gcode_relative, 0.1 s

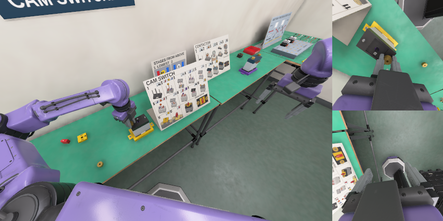R 480 -360 258, 0 0 -100, -64 -76 0, 94. L 396 237 121, 0 -1 -100, -97 24 0, 22. Base. Camera 126 12 589, 63 10 -77, 16 -99 0

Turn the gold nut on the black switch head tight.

T2 G91 G1 X-0.1 Y-0.1 Z0.0 A0.4 B-0.4 C-12.5 S0.0
